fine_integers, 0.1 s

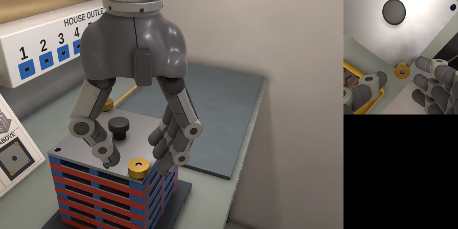R 478 294 223, 0 0 -100, -66 -76 0, 42, tips 0 -34 176, 30 31 178, 0 31 178, -30 31 178. Base. Camera 270 530 462, 47 -72 -51, -82 -57 4
47796,29440,22284,29414,-10987,61,4247,0,-3430,17594,3035,3104,17783,0,3147,17824,-3034,3107,17799,0,0,0

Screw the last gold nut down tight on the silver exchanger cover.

47110,28887,26070,29779,-9953,61,6027,0,-4630,17594,3034,4405,17783,0,4448,17824,-3034,4407,17799,7,0,-4
